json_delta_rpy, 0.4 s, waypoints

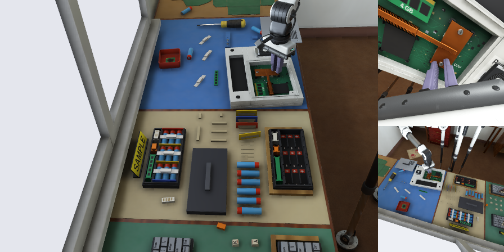R 545 227 803, 1 0 -100, 100 -5 1, 13. Base. Camera -135 1232 1679, 56 -46 -69, -69 -72 -8

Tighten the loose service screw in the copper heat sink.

{"arm": {"position": {"x": 0.0, "y": 0.2, "z": 0.2}, "grip": 0.00}}
